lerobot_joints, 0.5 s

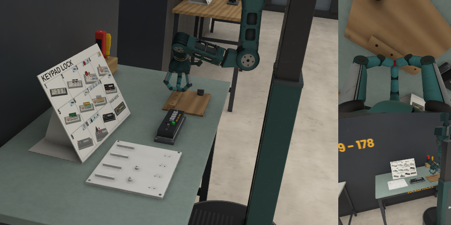R joints -9 -12 116 -41 -103 -97, 312 -36 50, 0 0 -100, -10 99 0, 7, tips 0 -12 135, 10 6 136, -10 6 136. Torso joints 796. Base. Camera 1 1753 744, 17 -90 -40, -97 -22 9
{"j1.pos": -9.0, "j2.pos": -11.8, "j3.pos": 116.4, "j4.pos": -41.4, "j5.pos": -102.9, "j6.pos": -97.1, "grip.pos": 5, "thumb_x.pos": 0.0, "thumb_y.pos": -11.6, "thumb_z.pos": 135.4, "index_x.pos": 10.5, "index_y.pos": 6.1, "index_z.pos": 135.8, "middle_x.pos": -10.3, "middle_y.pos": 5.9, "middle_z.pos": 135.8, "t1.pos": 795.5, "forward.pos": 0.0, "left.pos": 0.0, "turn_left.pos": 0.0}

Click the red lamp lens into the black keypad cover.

{"j1.pos": -37.9, "j2.pos": -9.9, "j3.pos": 117.1, "j4.pos": -41.9, "j5.pos": -107.2, "j6.pos": -96.9, "grip.pos": 0, "thumb_x.pos": 0.0, "thumb_y.pos": -9.8, "thumb_z.pos": 134.4, "index_x.pos": 7.0, "index_y.pos": 4.2, "index_z.pos": 133.5, "middle_x.pos": -6.9, "middle_y.pos": 4.1, "middle_z.pos": 133.5, "t1.pos": 795.5, "forward.pos": 0.2, "left.pos": 0.0, "turn_left.pos": 0.0}
